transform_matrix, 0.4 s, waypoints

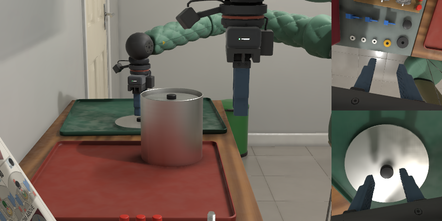R 736 -263 52, 0 0 -100, -17 -99 0, 45. L 451 636 286, 0 0 -100, 1 -100 0, 38. Base. Camera 486 1470 479, 9 -97 -24, -100 -9 0
right matrix: 0.986 -0.170 0.000 0.736 -0.170 -0.986 -0.002 -0.263 0.001 0.002 -1.000 0.052; gripper: 0.045
left matrix: 1.000 0.006 0.000 0.451 0.006 -1.000 -0.004 0.636 0.000 0.004 -1.000 0.286; gripper: 0.038
base: 0.000 0.000 0.000

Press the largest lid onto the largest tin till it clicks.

right matrix: 0.985 -0.170 0.001 0.736 -0.170 -0.985 -0.004 -0.263 0.001 0.003 -1.000 0.046
